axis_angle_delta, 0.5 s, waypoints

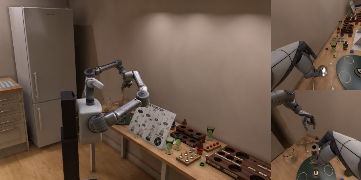R 417 378 1124, -36 45 -82, 79 61 -1, 8, tips 16 32 134, 17 65 135, 7 49 67, -11 47 60. L 524 602 1097, -8 -28 -96, -97 26 0, 29, tips 14 -20 134, 16 -82 136, 7 -47 80, -10 -43 71. Base. Camera -147 -1698 1782, 30 91 -30, 95 -30 3

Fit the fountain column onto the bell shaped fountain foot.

right position: 0.0 0.0 -9.2; rotation: -0.70 0.70 0.14 0.1; gripper: 0.0; thumb: -0.2 1.9 -0.6; index: 0.3 -1.9 -0.7; middle: 0.0 0.0 0.0; ring: 0.0 0.0 0.0
left position: 0.0 0.0 0.0; thumb: 0.0 0.0 0.0; index: 0.0 -0.1 0.0; middle: 0.0 0.0 0.0; ring: 0.0 0.0 0.0
base: 0.0 0.0 0.0
